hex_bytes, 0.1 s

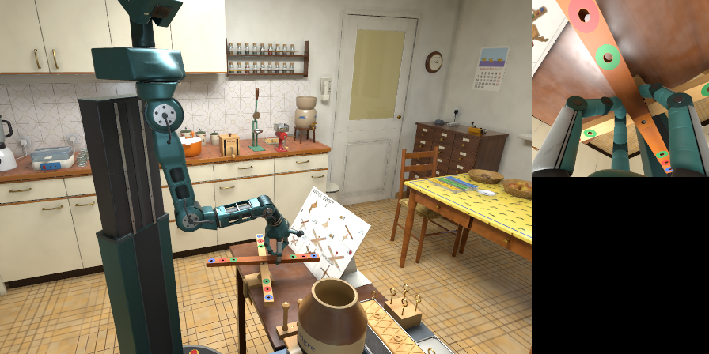R 43 717 1083, -4 100 0, -78 -3 -62, 17, tips 0 -6 144, 33 19 153, -5 3 151. Base. Camera 1599, 0 34 94, 100 0 0

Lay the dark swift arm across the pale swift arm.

8027FF80C800800800FD9800800800800800800800800800800800800
